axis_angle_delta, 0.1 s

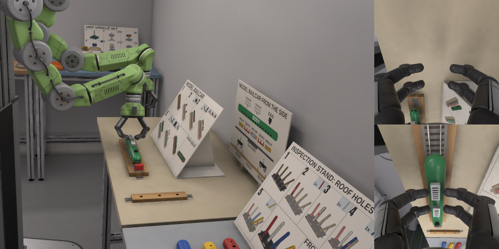R 432 -7 60, 5 -26 -96, 96 26 -2, 25, tips 18 -21 130, 18 20 131, -18 20 130, -18 -20 130. L 438 290 98, 1 0 -100, 96 27 1, 45, tips 18 31 131, 18 -31 130, -18 -31 131, -18 30 130. Base. Camera 589 -1543 681, 3 94 -33, 100 0 9

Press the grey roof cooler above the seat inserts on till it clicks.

right position: 0.0 0.0 0.4; gripper: 2.6; thumb: 0.0 0.0 0.1; index: 0.0 0.0 0.0; middle: 0.0 0.0 0.0; ring: 0.0 0.0 0.0
left position: 0.0 0.0 0.0; rotation: 0.88 -0.48 0.00 0.1; gripper: 4.6; thumb: 0.0 0.0 0.0; index: 0.0 0.0 0.0; middle: 0.0 0.0 0.0; ring: 0.0 0.0 0.0
base: 0.0 0.0 0.0
